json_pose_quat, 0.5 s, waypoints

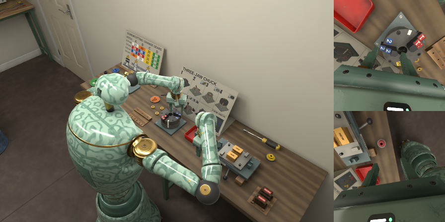R 324 -377 211, 0 0 -100, -100 1 0, 57. L 499 -44 132, 0 -1 -100, -50 86 -1, 57. Base. Camera -296 -781 1212, 49 51 -71, 70 -72 -3
{"right": {"position": [0.324, -0.377, 0.211], "rotation": [0.000, -0.705, 0.709, -0.003], "gripper": 0.057}, "left": {"position": [0.499, -0.044, 0.132], "rotation": [0.001, 0.261, -0.965, 0.003], "gripper": 0.057}, "base": [0.000, 0.000, 0.000]}

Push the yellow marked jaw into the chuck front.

{"right": {"position": [0.324, -0.377, 0.212]}, "left": {"position": [0.488, 0.114, 0.141], "rotation": [0.002, 0.481, -0.877, 0.004], "gripper": 0.066}}
